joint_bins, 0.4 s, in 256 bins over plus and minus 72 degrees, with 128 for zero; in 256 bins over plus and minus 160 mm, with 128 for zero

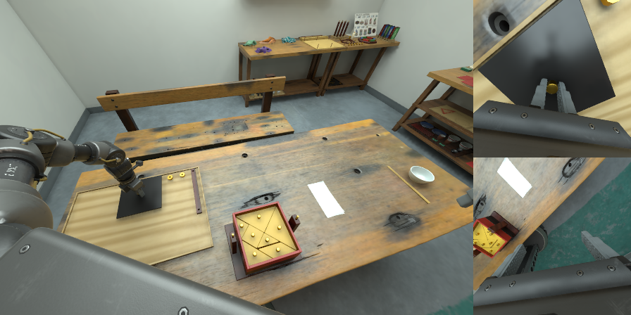R joints -25 132 20 113 -63 29 137, 433 -461 1209, 0 0 -100, 0 -100 0, 110. L joints 72 62 -123 71 -40 6 -89, 417 599 799, 0 0 -100, -24 -97 0, 21. Torso joints 853. Base. Head 16 48. Camera 127 22 1547, 64 18 -74, 27 -96 0

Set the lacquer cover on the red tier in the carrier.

128 128 128 128 128 128 128 255 138 134 131 147 117 119 135 0 128 128 128 128 128 128
